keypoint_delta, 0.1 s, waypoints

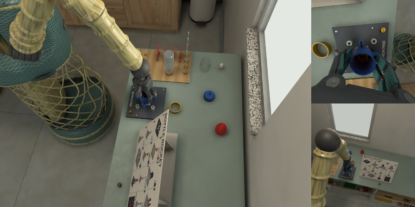R -123 1152 663, -1 100 1, -88 -1 48, 65. Base. Camera 1236, -5 88 47, 100 6 0

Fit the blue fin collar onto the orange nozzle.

R498501500514498495494501505 B500500500
